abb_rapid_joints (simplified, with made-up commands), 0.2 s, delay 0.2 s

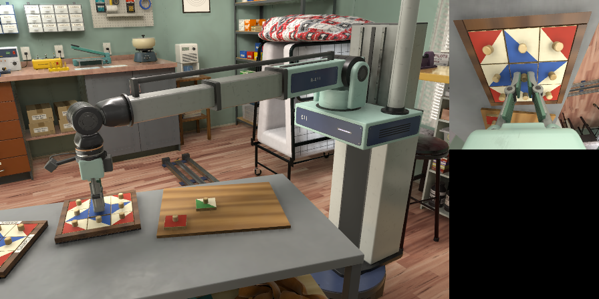R joints -5 88 221 221 0 -88 17, 947 83 40, 0 0 -100, -21 -98 0, 12. Torso joints 582. Base. Camera 1031 948 475, -44 -83 -34, -88 47 -3
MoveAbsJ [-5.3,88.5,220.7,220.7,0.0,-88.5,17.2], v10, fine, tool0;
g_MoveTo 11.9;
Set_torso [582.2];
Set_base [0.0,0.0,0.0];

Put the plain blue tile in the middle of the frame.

MoveAbsJ [-5.3,88.3,220.6,220.6,0.0,-88.3,17.2], v10, fine, tool0;
g_MoveTo 0.1;
Set_base [0.0,0.2,0.0];
